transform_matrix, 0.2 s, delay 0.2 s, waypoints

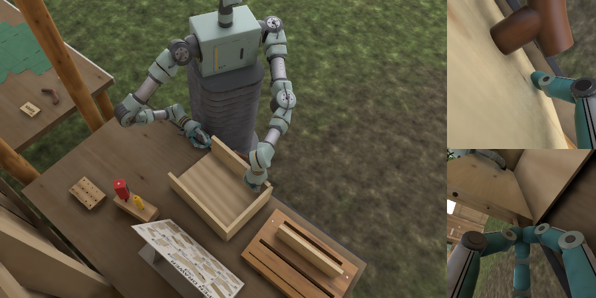R 295 -188 798, 90 40 -17, -15 -7 -99, 0, tips 0 -4 143, 6 5 142, -6 5 143. L 585 -62 821, 0 1 -100, -41 91 1, 11, tips 0 19 145, 5 -9 140, -4 -9 140. Base. Camera 1101 -432 2141, -48 20 -86, 35 94 2
right matrix: 0.410 -0.149 0.900 0.295 -0.912 -0.072 0.404 -0.188 0.004 -0.986 -0.166 0.798; gripper: 0.000; thumb: 0.000 -0.004 0.143; index: 0.006 0.005 0.142; middle: -0.006 0.005 0.143
left matrix: -0.910 -0.415 0.001 0.585 -0.415 0.910 0.007 -0.062 -0.004 0.006 -1.000 0.821; gripper: 0.011; thumb: 0.000 0.019 0.145; index: 0.005 -0.009 0.140; middle: -0.004 -0.009 0.140
base: 0.000 0.000 0.000

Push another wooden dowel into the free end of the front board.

right matrix: 0.406 -0.152 0.901 0.305 -0.914 -0.059 0.402 -0.183 -0.008 -0.987 -0.163 0.796; thumb: 0.000 0.009 0.135; index: -0.007 -0.004 0.132; middle: 0.007 -0.004 0.132
left matrix: -0.913 -0.409 -0.006 0.585 -0.409 0.913 0.004 -0.062 0.004 0.006 -1.000 0.804; gripper: 0.043; thumb: 0.000 -0.024 0.111; index: -0.028 0.016 0.099; middle: 0.029 0.017 0.099
